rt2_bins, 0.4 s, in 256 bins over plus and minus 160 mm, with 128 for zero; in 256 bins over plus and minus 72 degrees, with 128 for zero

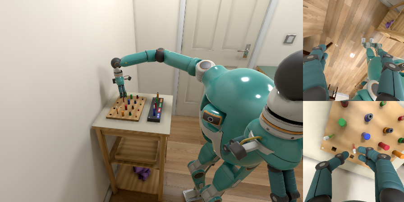R 523 -500 931, -3 5 -100, -11 99 5, 21, tips 0 -20 145, 12 18 147, -12 19 146. L 317 371 1203, 0 0 -100, 0 -100 0, 126, tips 0 75 145, 12 -74 147, -12 -74 147. Base. Camera 562 499 1525, -21 -81 -55, -97 26 -1

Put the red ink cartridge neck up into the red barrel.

0 128 128 125 128 128 128 238 128 132 128 128 124 128 128 125 128 128 128 128 128 128 128 0 128 128 128 128 128 128 128 128 128 128 128 128
